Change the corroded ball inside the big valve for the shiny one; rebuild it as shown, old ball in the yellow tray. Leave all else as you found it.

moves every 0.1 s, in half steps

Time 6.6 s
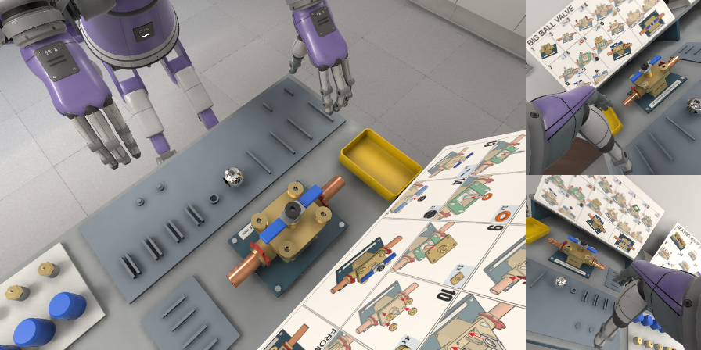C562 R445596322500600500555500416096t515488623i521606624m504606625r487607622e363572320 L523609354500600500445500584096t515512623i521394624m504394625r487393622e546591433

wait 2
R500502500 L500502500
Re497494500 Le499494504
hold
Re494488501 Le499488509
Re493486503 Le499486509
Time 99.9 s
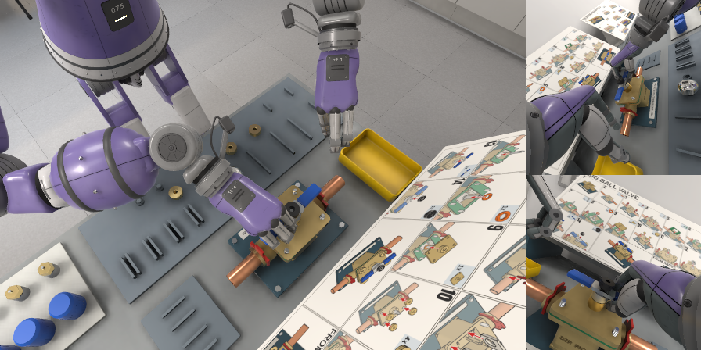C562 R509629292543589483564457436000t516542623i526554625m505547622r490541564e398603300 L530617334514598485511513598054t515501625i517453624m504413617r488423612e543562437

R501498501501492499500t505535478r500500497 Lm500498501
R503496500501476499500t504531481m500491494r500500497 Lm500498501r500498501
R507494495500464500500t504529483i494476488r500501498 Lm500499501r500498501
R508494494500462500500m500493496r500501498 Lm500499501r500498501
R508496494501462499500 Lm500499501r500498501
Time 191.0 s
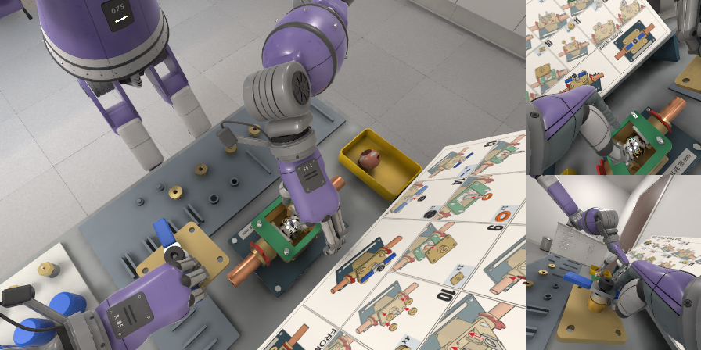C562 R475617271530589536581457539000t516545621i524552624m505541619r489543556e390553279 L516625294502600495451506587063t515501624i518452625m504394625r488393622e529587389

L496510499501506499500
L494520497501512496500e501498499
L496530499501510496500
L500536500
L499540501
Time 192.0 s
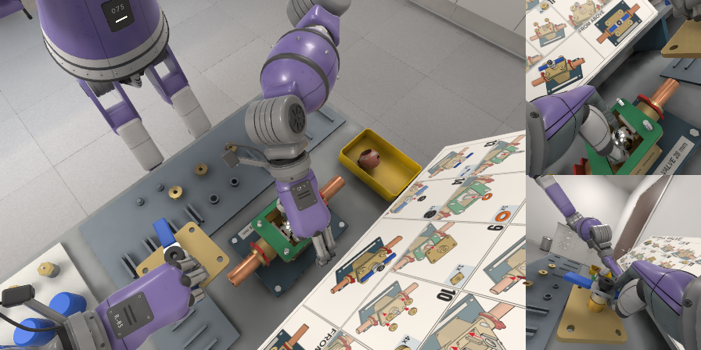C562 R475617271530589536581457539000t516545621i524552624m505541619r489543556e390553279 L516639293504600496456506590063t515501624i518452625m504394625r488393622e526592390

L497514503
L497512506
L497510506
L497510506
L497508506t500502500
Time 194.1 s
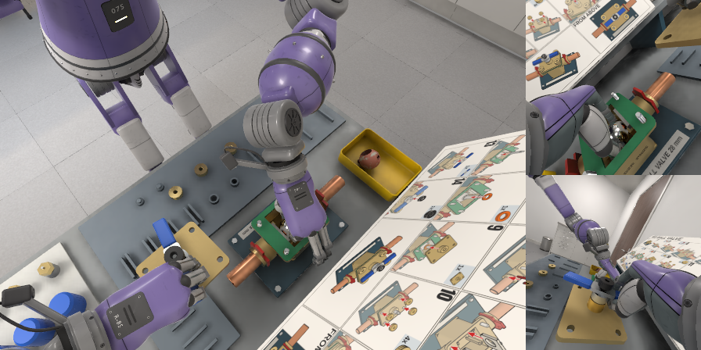C562 R475617271530589536581457539000t516545621i524552624m505541619r489543556e390553279 L515642294504600496456506590052t514489622i518450625m504394625r488393622e525594391

Lt500502499
Lt501501499
Lt500500499
hold
Lt499501499i500498501
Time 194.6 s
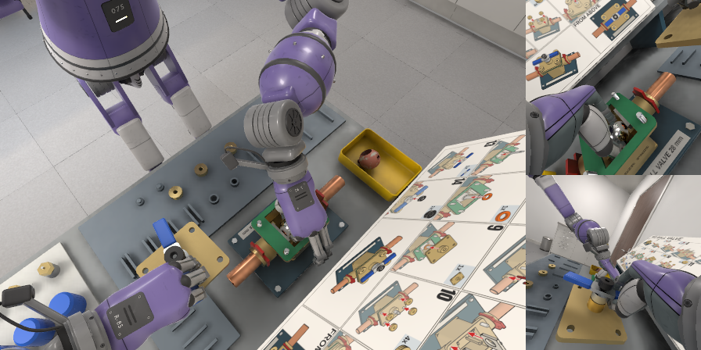C562 R475617271530589536581457539000t516545621i524552624m505541619r489543556e390553279 L515642294504600496456506590051t516487621i518450625m504394625r488393622e526594391

hold
Lt498502499
Lt498502499i499497501
Lt498501499i499496501
hold
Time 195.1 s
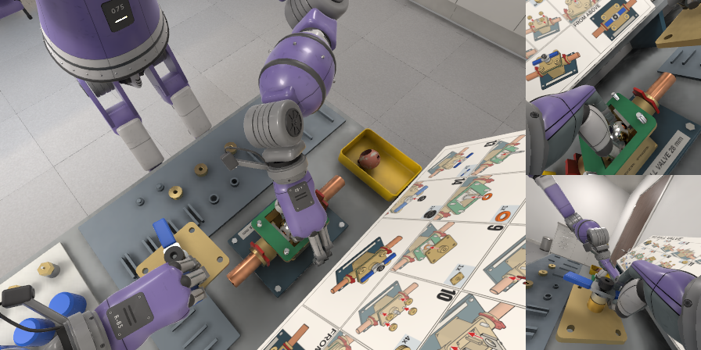C562 R475617271530589536581457539000t516545621i524552624m505541619r489543556e390553279 L515642294504600496456506590050t515486619i518449626m504394625r488393622e526594391

Lt498502499
Lt497502499i500498500
L500496503i500499500
L500494503
L500490503t499502500i500496501
L500486503
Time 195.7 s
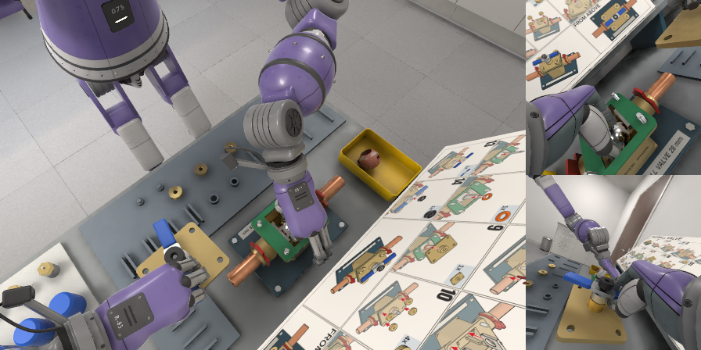C562 R475617271530589536581457539000t516545621i524552624m505541619r489543556e390553279 L515642294504600496456506590049t515485619i518450625m504394625r488393622e526594391

L500482503
L499484501
L499484501t499502500i499496501
L499484501t499500500i499500500
L500484500t500499499i500501500
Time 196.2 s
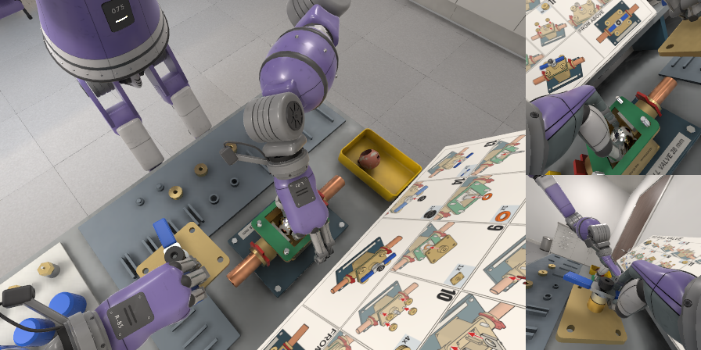C562 R475617271530589536581457539000t516545621i524552624m505541619r489543556e390553279 L515639294504600496456506590051t514486619i517447626m504394625r488393622e526592391

L500486500t501497499e506488497
L500486500t498493496i501504499
L499490501t500494497
L499496501t501496498
Lt503498499
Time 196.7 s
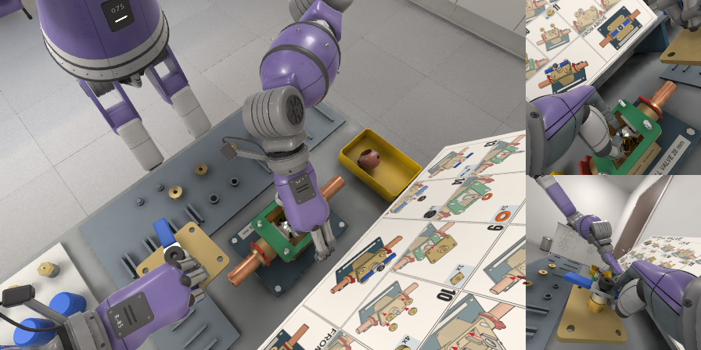C562 R475617271530589536581457539000t516545621i524552624m505541619r489543556e390553279 L515636294504600496456506590042t514479615i518451625m504394625r488393622e527591390

hold
hold
hold
hold
L500488500501494501500
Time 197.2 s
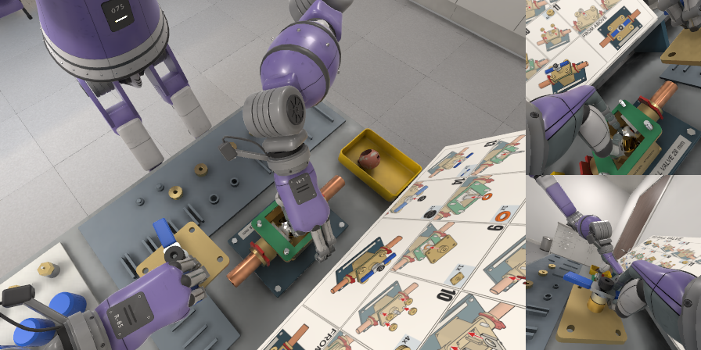C562 R475617271530589536581457539000t516545621i524552624m505541619r489543556e390553279 L515636294504600496456506590041t516478615i518451625m504394625r488393622e527591390

L501478499500486503500
L503472497500484503500
L505474494501484501500
L507478493501486501500
L505486494501490501500
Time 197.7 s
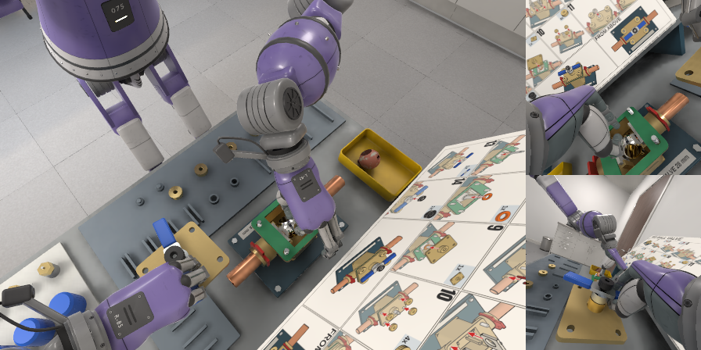C562 R475617271530589536581457539000t516545621i524552624m505541619r489543556e390552279 L516630293503600497445504583041t516478615i518451625m504394625r488393622e526589387

L504492498500494500500
hold
hold
hold
Lt500513507i502492502
Lt500512507
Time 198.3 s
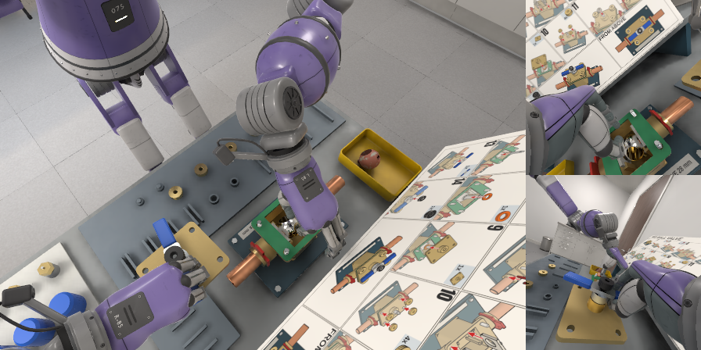C562 R475617271530589536581457539000t516545621i524552624m505541619r489543556e390553279 L516629293503600497443504582045t516481617i519450625m504394625r488393622e526589386

Lt500510505i501492502
Lt499507503i500489502
Lt499507502i500489502
Lt499507502i500489502
Li500489502
